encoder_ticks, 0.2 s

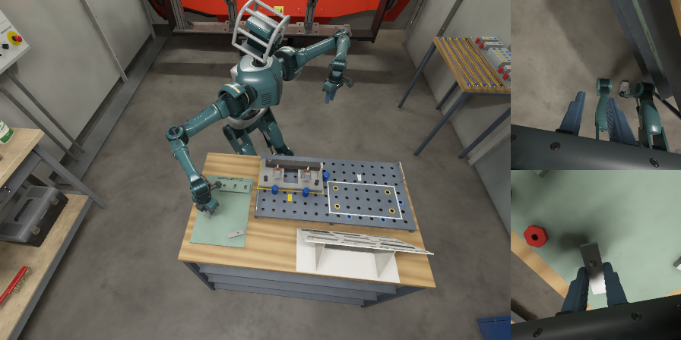R joints 112 105 -112 87 -96 88 -119, 276 -642 877, 0 0 -100, 98 20 0, 21. L joints 119 58 -100 125 -69 94 59, 349 214 1028, 0 0 -100, -14 -99 0, 30. Torso joints 349. Base. Camera 792 -849 1915, -40 41 -82, 74 67 -3
3325,3243,768,3034,958,3054,697,21,3401,2704,916,3465,1262,3115,2714,30,349,0,0,2048

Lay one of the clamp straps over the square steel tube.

3323,3220,806,3115,967,3099,960,1,3401,2704,916,3465,1262,3115,2713,30,349,0,0,2048
